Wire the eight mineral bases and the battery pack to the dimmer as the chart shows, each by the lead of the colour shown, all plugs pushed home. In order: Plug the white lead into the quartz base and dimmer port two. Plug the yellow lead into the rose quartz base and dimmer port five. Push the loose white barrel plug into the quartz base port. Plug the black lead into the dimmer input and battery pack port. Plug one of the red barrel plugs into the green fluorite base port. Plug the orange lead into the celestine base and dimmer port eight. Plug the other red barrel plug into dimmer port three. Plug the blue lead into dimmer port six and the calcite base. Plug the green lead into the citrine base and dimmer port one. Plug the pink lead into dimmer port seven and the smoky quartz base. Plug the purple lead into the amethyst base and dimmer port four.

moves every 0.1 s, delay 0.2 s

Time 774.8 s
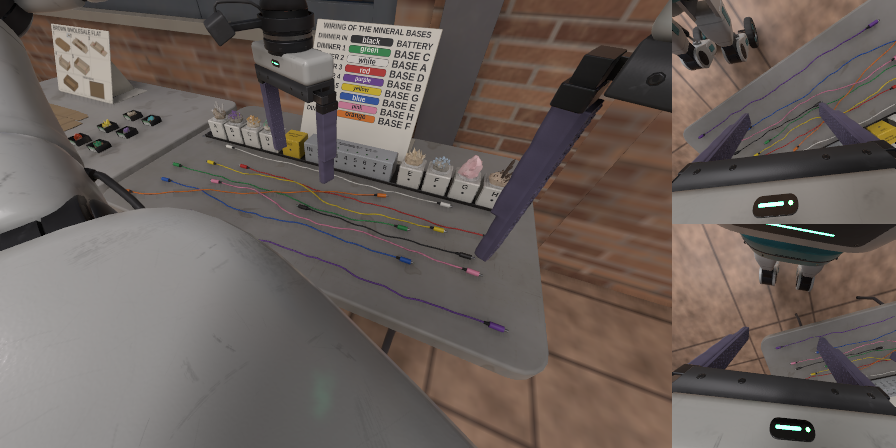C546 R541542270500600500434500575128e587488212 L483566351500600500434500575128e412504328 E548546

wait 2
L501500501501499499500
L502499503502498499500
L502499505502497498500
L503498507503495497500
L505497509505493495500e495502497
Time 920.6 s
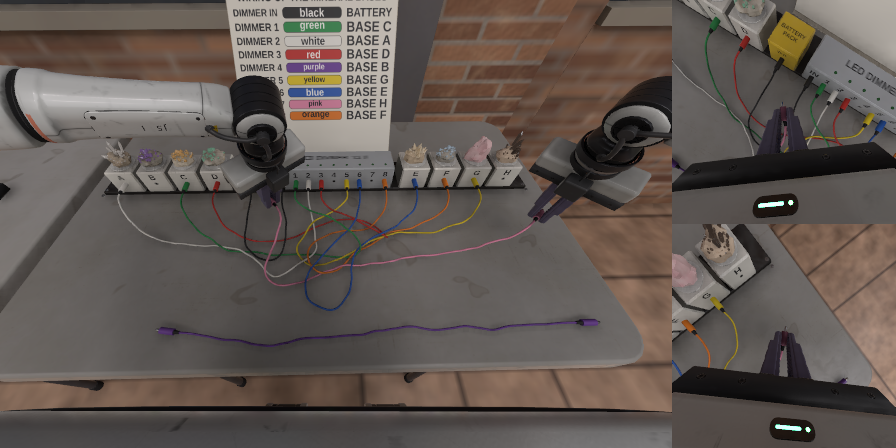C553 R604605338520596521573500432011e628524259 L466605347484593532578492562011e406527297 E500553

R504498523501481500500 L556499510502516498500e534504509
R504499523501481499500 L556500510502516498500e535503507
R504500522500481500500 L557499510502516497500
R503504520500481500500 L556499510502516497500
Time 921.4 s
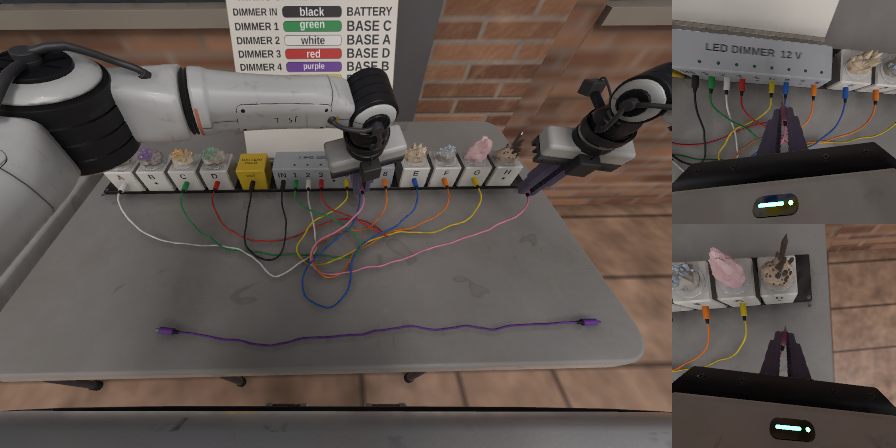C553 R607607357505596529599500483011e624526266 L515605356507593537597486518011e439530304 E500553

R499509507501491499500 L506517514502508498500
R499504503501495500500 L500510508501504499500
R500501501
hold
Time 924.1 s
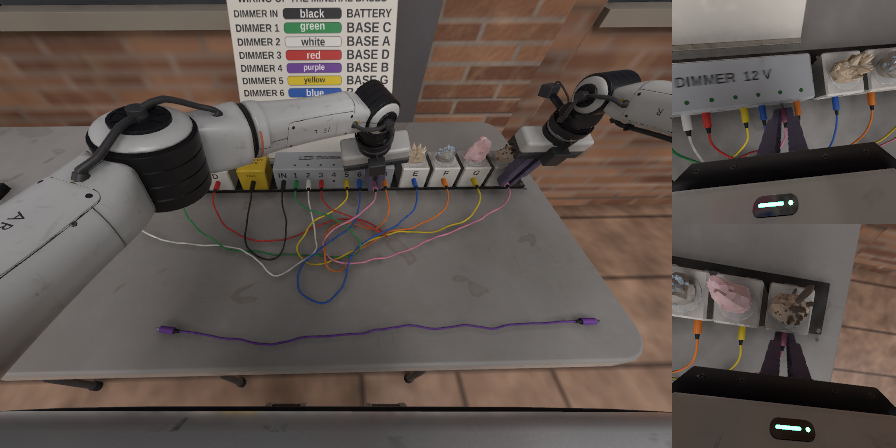C552 R606615373500596527600499502011e612533283 L523615369514593533599484503011e454541303 E500553

L499500510
L498500510
hold
hold
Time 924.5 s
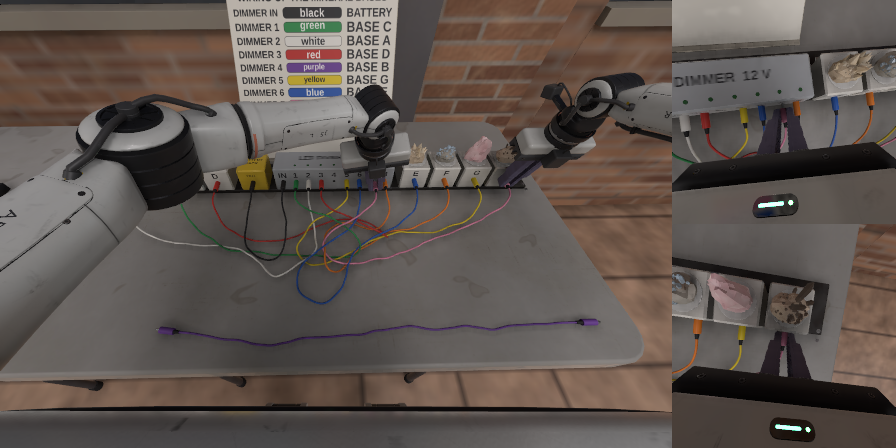C553 R606615372500596529600500502011e614531281 L523615368515592535598483503011e452541303 E500553

R497500502 L498500508
R497500500 L498500506
R497500496 L498500503
R497499492 L498499499
R497498486 L498497495
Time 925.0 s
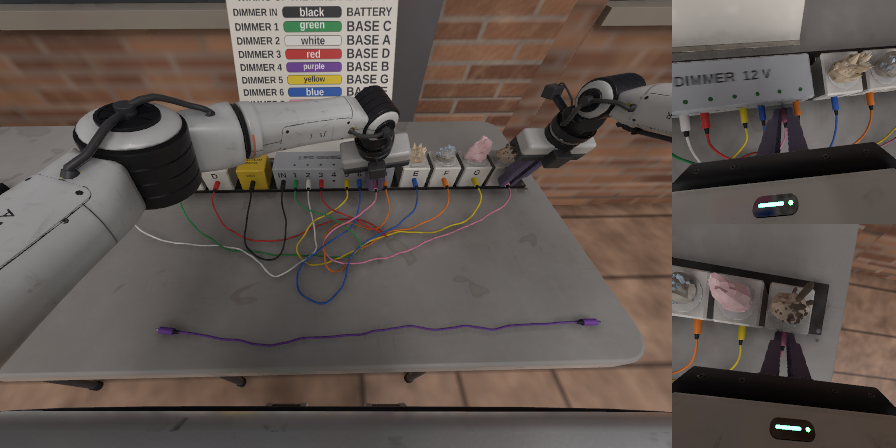C553 R606615372500596529600499502011e614531280 L523615368515592536598483502011e451540303 E500553

R497496481 L499495491
R498493480 L500494489
R501494482 L500495491
R501496486 L500496493
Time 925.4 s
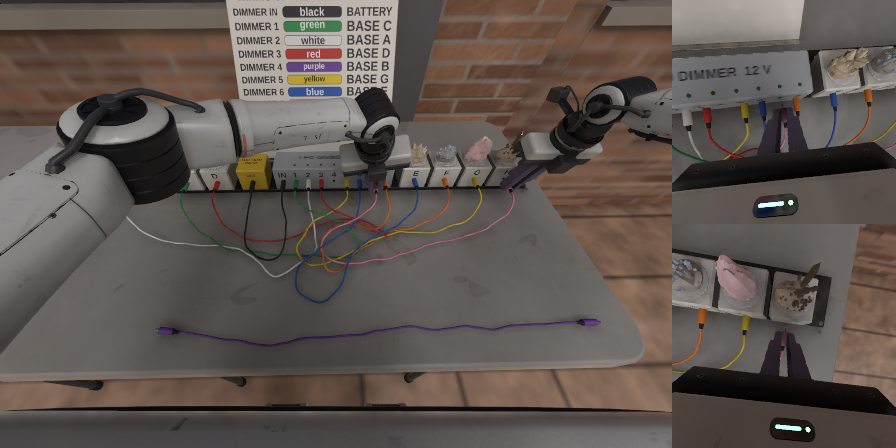C553 R605614366499595530600500503011e618530276 L523614366515591538598483502011e449539303 E500553

R500497490 L500497495
L500498498
hold
R500500500
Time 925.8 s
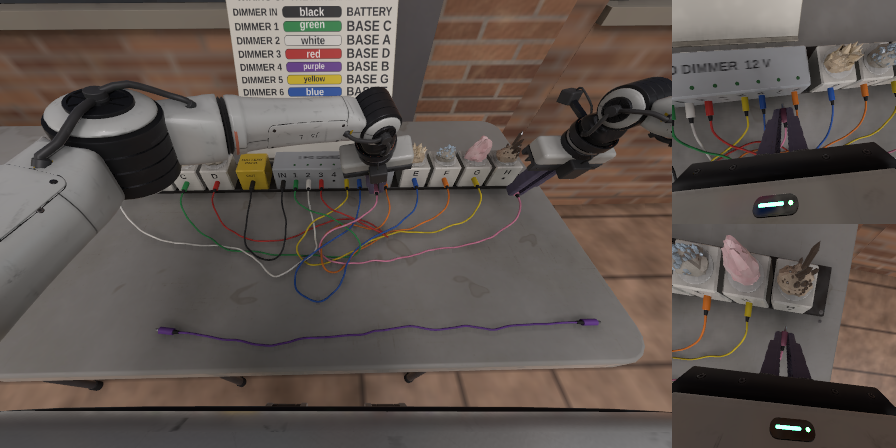C553 R605612361499596529600500503011e622528270 L523612363515591538598483503011e447538303 E500553

hold
hold
R500502504 L500502501
R501504508 L499504503
R501506513 L497507506
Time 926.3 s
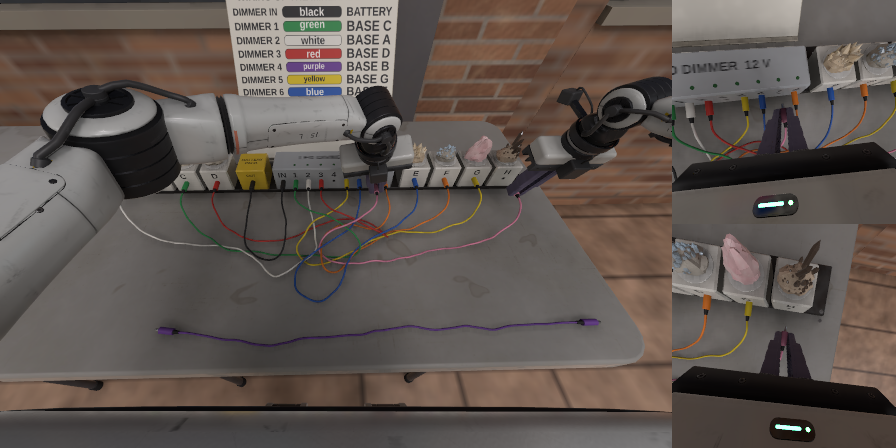C553 R605612361499596529600500503011e622528270 L523612363515591538598483503011e447538303 E500553

R501506516 L496507509
R501505516 L497505510
R501502514 L499502511
R500500513 L500500511
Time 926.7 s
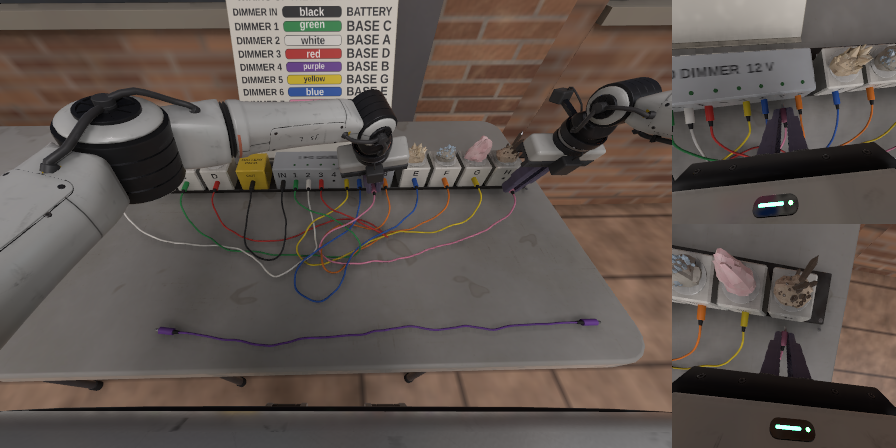C553 R606615367499596529600500503011e619530275 L521615366515592537598483503011e447539303 E500553

R500499513 L500499512501500500500
R500498514 L499498515
R500498517 L499497517502499500500
R500498517 L499497518
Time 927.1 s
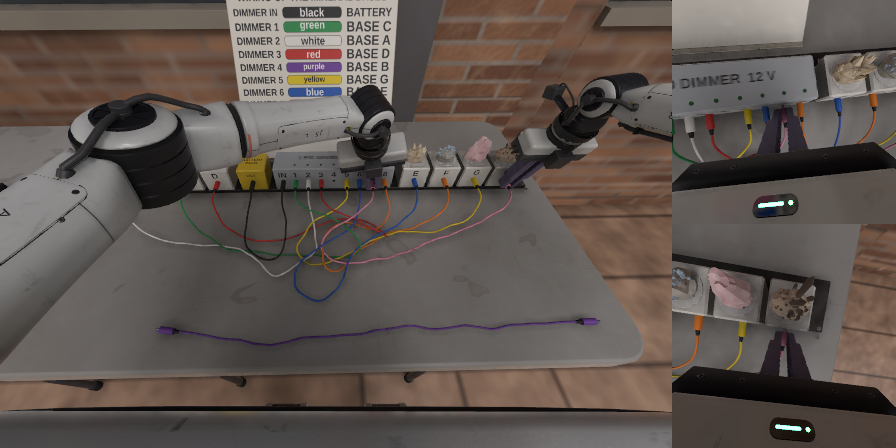C553 R606615371499596527600500503011e614532280 L521615370515592536599483503011e450541303 E500553

R500498515 L499497515
hold
R500498513 L499497513
R500499509 L500498509
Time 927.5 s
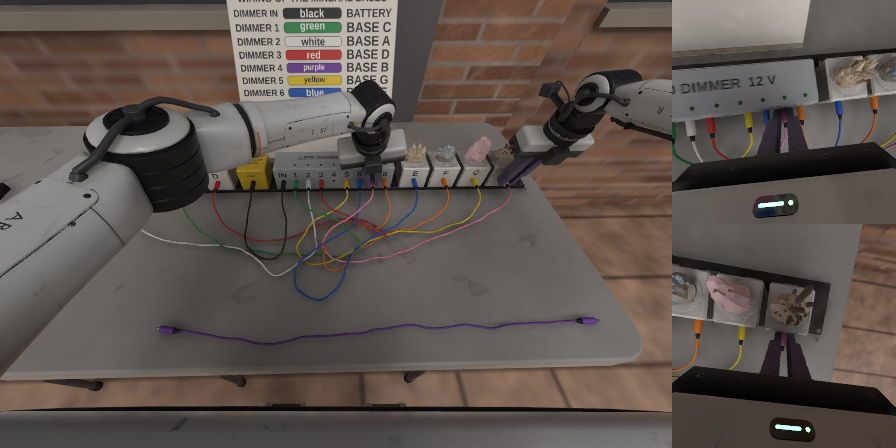C552 R606615373499597525600500503011e612533284 L521615372514593535599484503011e453541303 E500553

R500500505 L500499505
R500500502 L500500502
R500501500 L500501500
R500500499 L500501499
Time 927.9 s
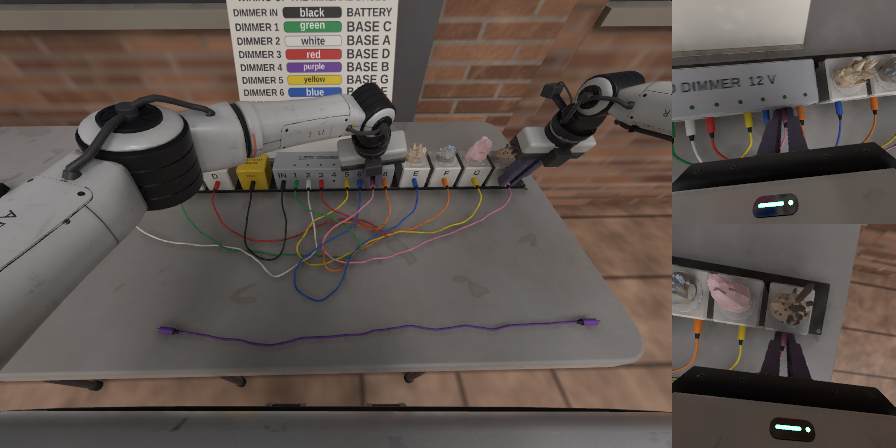C553 R606615372499596528600500503011e613532281 L521615371514592537599483503011e452541303 E500553

hold
hold
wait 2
R500500499500500500510 L500500499499500500510
R500500499500500500508 L500500499499500500508
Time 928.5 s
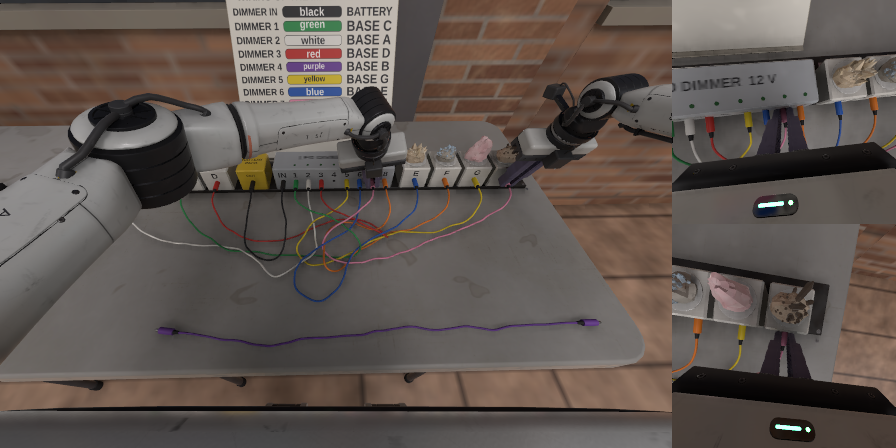C553 R606615372499596529600500503011e615532279 L521615370515591539598483503011e450540303 E500553

hold
hold
L500500499
hold
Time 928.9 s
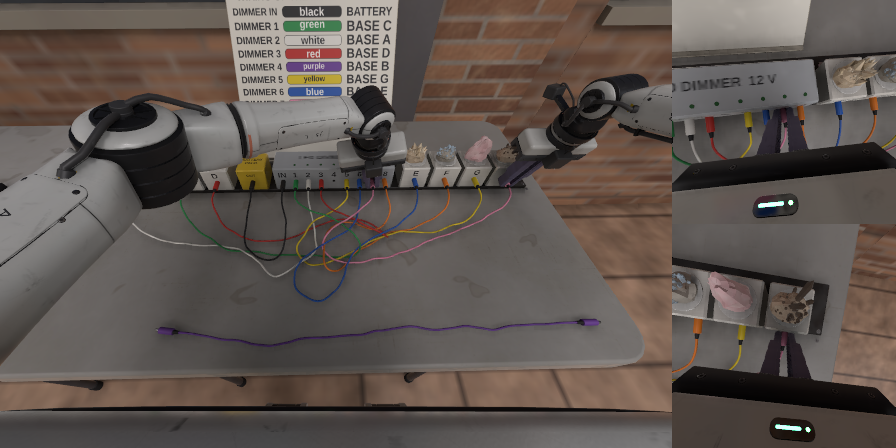C553 R606615372499595530600500503017e615532279 L521615370515591538598483503015e450540303 E500553

hold
R500500500
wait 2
R500497498 L499497498
R500493495500501500507 L499493495500500500507
R501486491500503500500 L499484489500498500500
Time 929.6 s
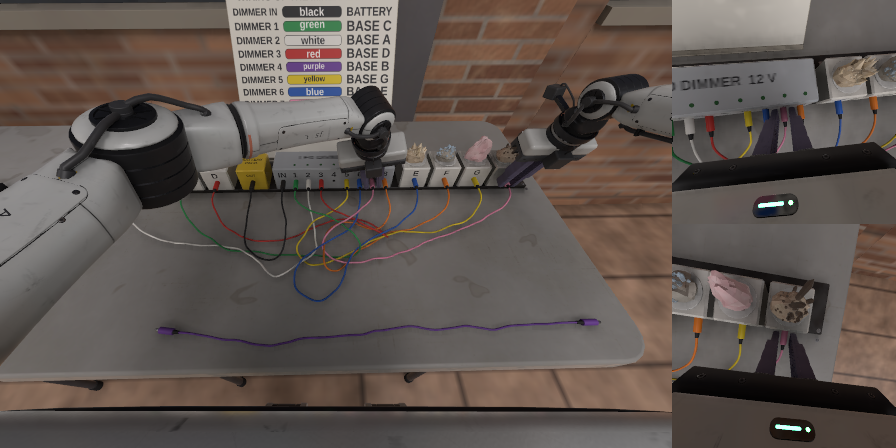C553 R606615371499596529600500503019e615532279 L521615370515591538598483503019e450540303 E500553

R501480488500505500500 L497476484499494500500
R501475485499510500500 L494471478498489500500
R502473483499515500500e508483488 L491470474497485500500
R502476480500517500500 L481478471497483500500
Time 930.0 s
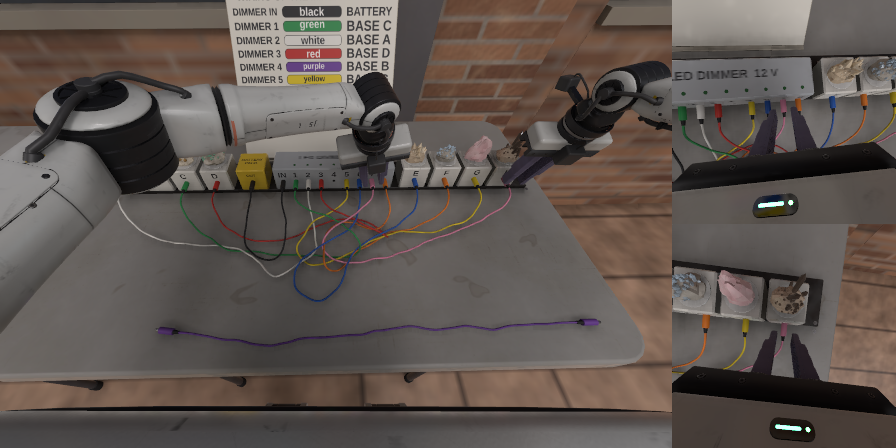C553 R606608367501596530600500496026e618528275 L520607364512592538598483509026e447536303 E500553

R502482477500517500500 L470488469497482501500
R501491472499517500500 L462496468496482501500e471487499
R501497469499518500500 L458500467496482500500
R501500467500518500500 L457502466496482500500
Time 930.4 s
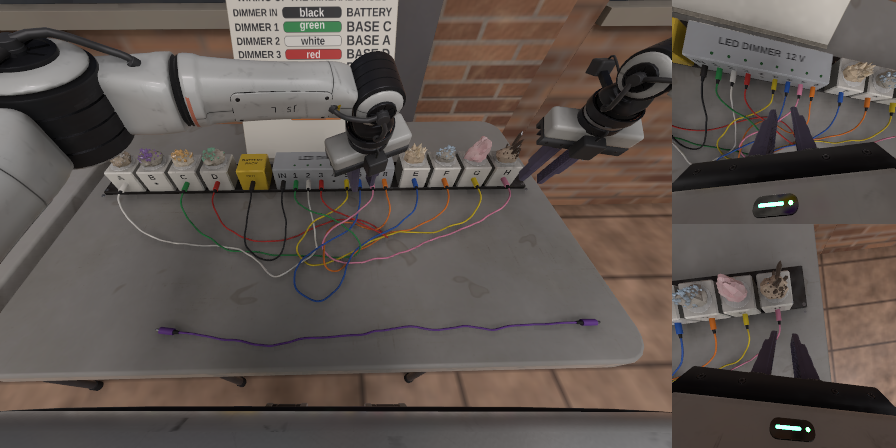C553 R607600359508595529597500474026e623523269 L512599353504593537593483531026e439528304 E500553

R501501466500518500500 L457503465496482501500
R501502465499518500500 L457503466496481501500
R501502465499518500500 L457502466495481500500
R501502465499518500500 L457502465495481500500
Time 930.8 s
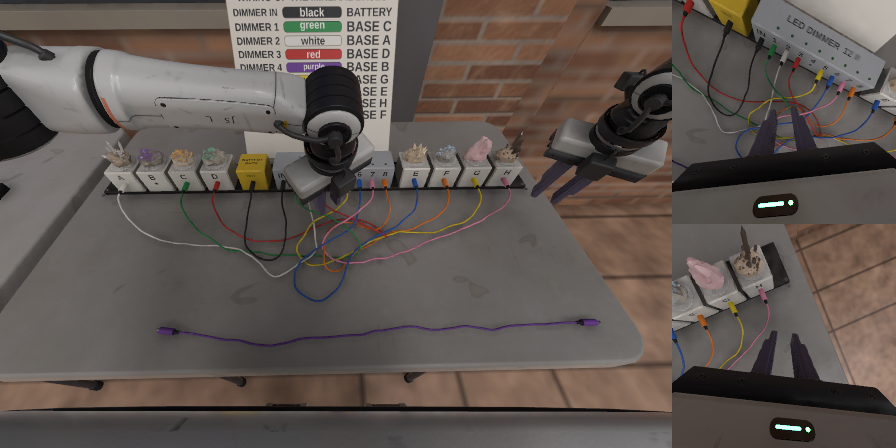C553 R608599343516595525584500446026e628523259 L492599337494594532579485559026e424525302 E500553

R501502465499518500500 L458502465496482501500
R501501466499518500500 L458502465496482501500
R501501466499517500500e506503483 L457502466496481501500e469498486
R501502465500517500500e505503482 L457502465496481501500e469498484
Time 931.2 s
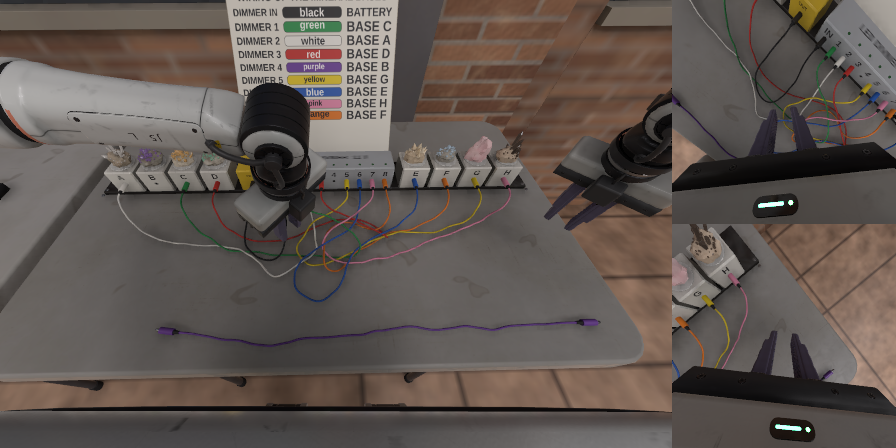C553 R608600327522595520566500425026e631525251 L473600322487596525560488579026e410525298 E500553

R501502464500518500500 L458502465496482500500e467501480
R501502465499518500500 L458502465496482500500e466502477
R500502465499518500500 L459502465496481501500
R500502464499518500500 L459502464495481501500
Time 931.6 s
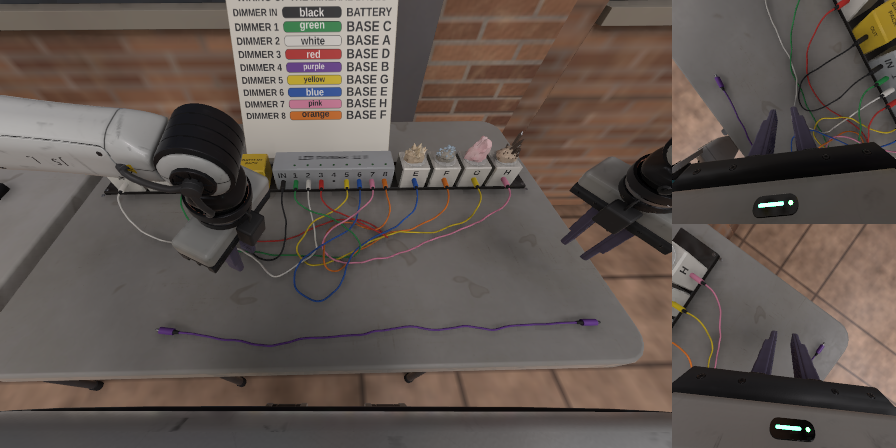C553 R608600312527595514544501410026e634528243 L455600307481597516536492593026e395525291 E500553

R500502465499517500500 L459503465495482500500
R500503467499516500500 L462504467496483500500
R500506471499515500500 L466506471497485501500
R501511480499511500500 L476510480498490501500
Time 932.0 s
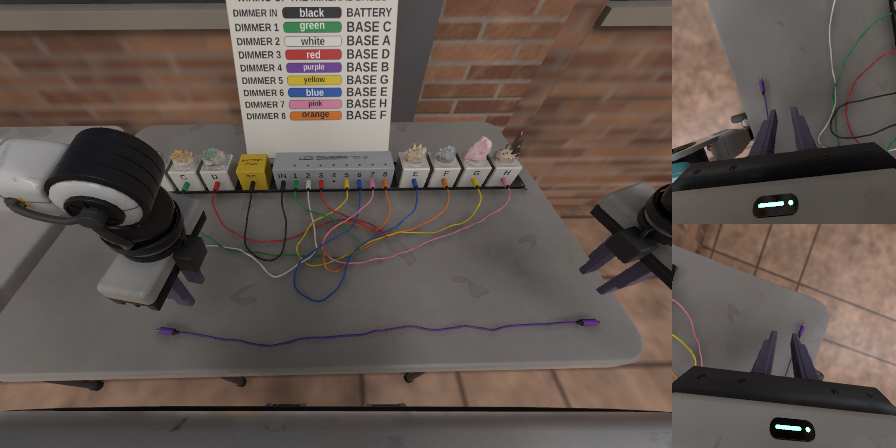C553 R608601296529595506519500402026e636532235 L437601291479598505509497600026e380527277 E500553

R501514489499506500500 L487513489498494500500
R500513495 L495512495
R499509498 L498509499
R500505500 L500505500500500501500
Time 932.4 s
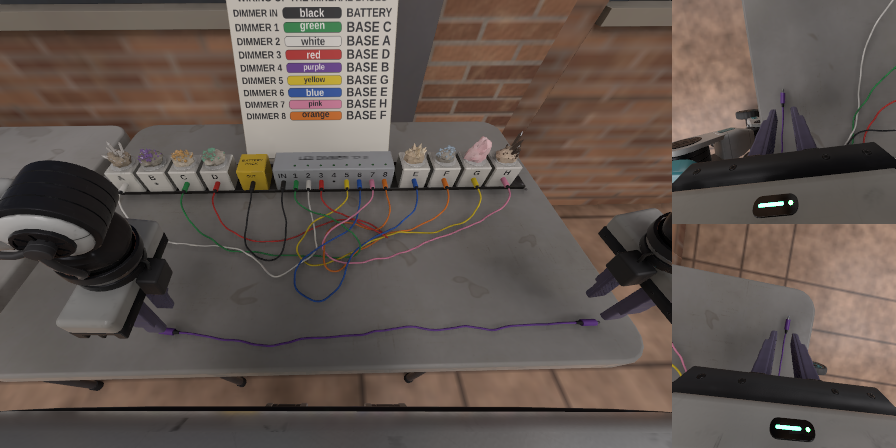C553 R609606289530595501505500400026e636534230 L428606284479598499495500600026e371530265 E500553

L500502500
hold
hold
R502503500 L498504500500501500500
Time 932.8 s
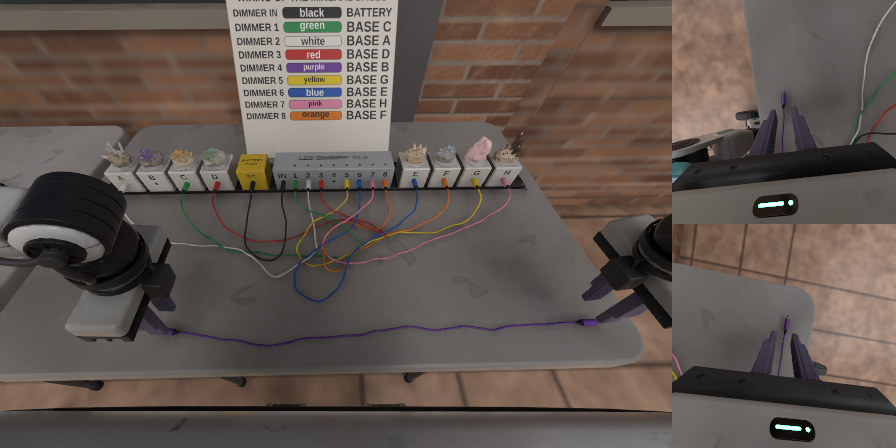C553 R608608288530596501505499400026e636534230 L428608284478597499495500600026e371531266 E500553

R506508499500501500500 L495509500500503500500
R511515498500502500500 L491515500500505500500
R514521498501502500500 L488521499500506499500
R513524499 L489525500500507499500
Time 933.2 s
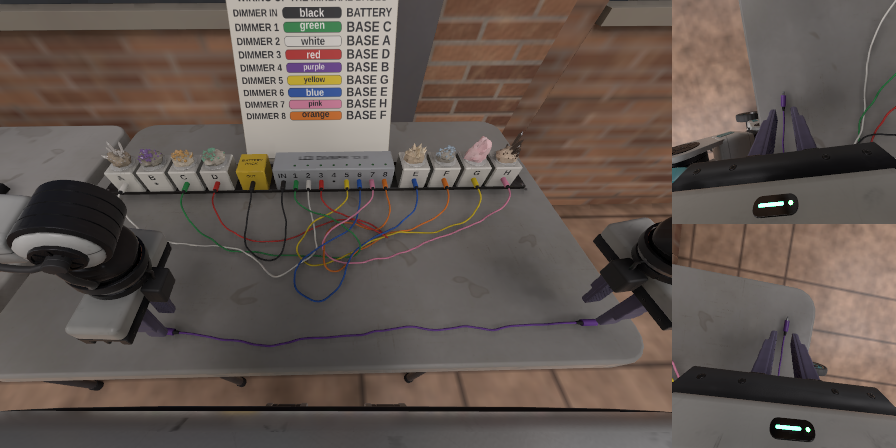C553 R610611288530596501504499400026e636535229 L426611284478597500498500600026e370532264 E500553

R510524499500501500500 L492525500500507500500e498505495
R506521499500501500500 L496520500500504500500
R503515500501501500500 L498514501500502500500
R501509500 L499510500
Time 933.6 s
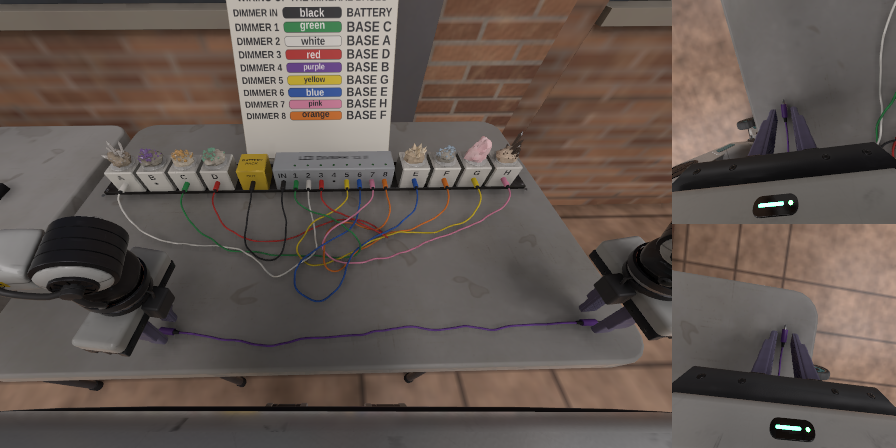C553 R615620288530596500502500400026e636536227 L422620283478598501507500600026e368536260 E500553

R501505501 L500506500
hold
R500501500
R499500500500500500474 L499500500500500500474
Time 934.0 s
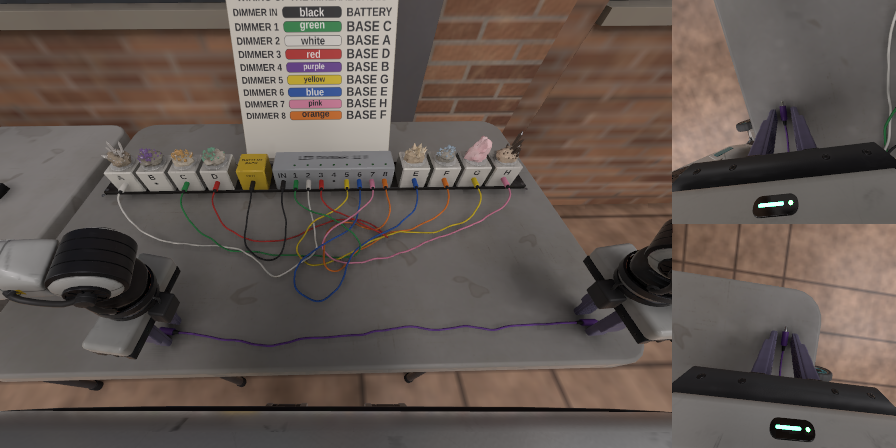C553 R616624288530596501501500400026e636536228 L422625284478598502509500600026e368537260 E500553

hold
R500500500 L500500500
hold
hold
R500500500
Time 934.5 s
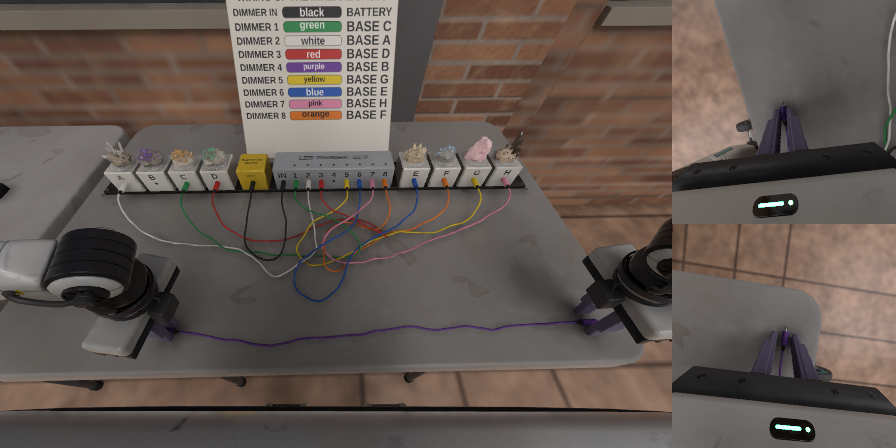C553 R616624288530596501501500400020e636536228 L422625284478598502509500600011e368537260 E500553

hold
hold
R500495500 L500496500
R499489502500499500500 L500490501500501500500
R495478507500496500500 L499482504500504500500
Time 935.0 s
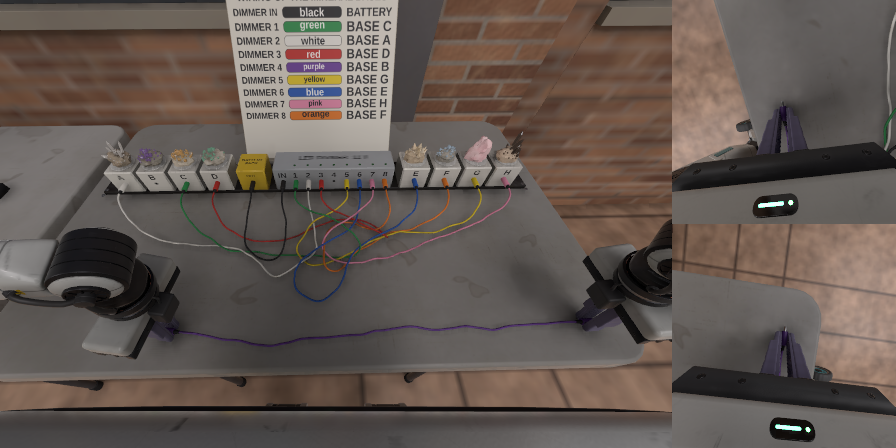C553 R616624288530596501501500400010e636536228 L422625284478598502509501600011e368537260 E500553

R490469513500492500500 L498476508500508500500
R485467522499488500500 L497473512500511500500
R481470530499485500500 L496473515500513500500
R477480538500484500500 L495478519500514500500
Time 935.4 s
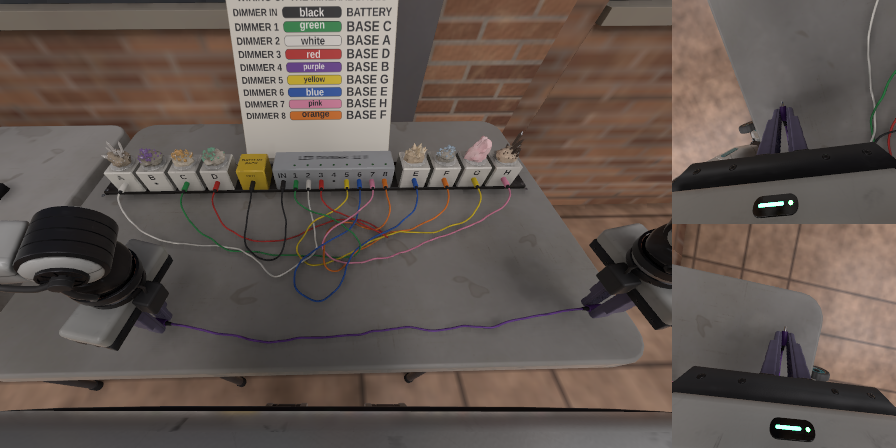C553 R613613292529596504510501401010e636535228 L421616286479598504518500598011e367534258 E500553

R473490542500484500500 L495483522500515500500
R467495541500484500500 L495489527500515500500
R461497537501484501500 L494495530501514500500
R457498533501484501500 L492498531501514500500e501496502
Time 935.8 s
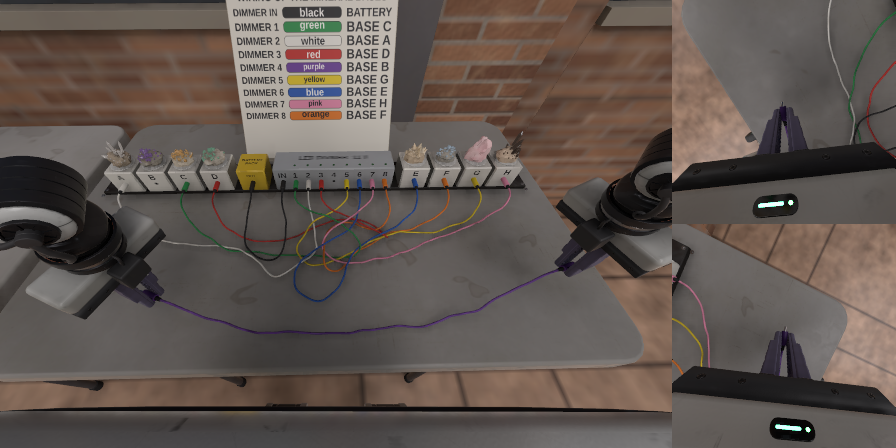C553 R602606309528596509534499406010e634529245 L419607295480598508539500592011e366531256 E500553

R454499530501484501500 L491499531501515500500e501496502
R452499527501484500500 L488498531501515500500e500497499
R450499524500484500500 L486498529501515500500
R450499522500484501500 L485498528501515500500
